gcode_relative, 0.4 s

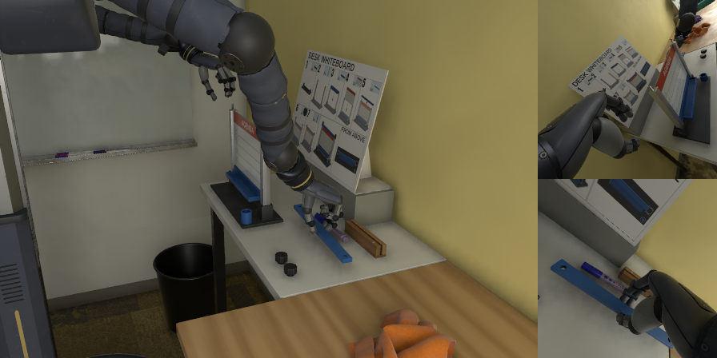R 554 -243 42, 2 0 -100, 100 -6 2, 17, tips 15 27 125, 23 60 125, 6 59 126, -9 40 59, -21 39 54. L 492 276 257, 20 -25 -95, -60 73 -32, 37, tips 15 -21 125, 24 -73 126, 6 -72 126, -10 -40 66, -22 -39 60. Camera 19 -1165 571, 37 85 -36, 92 -40 0

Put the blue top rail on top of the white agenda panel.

T1 G91 G1 X0.1 Y0.6 Z2.9 A0.0 B0.0 C0.0 S2.1
T1 M100 (ring) -0.8 1.6 -2.0
T1 M100 (little) -0.4 1.4 -2.1
T2 G91 G1 X-0.1 Y0.0 Z0.0
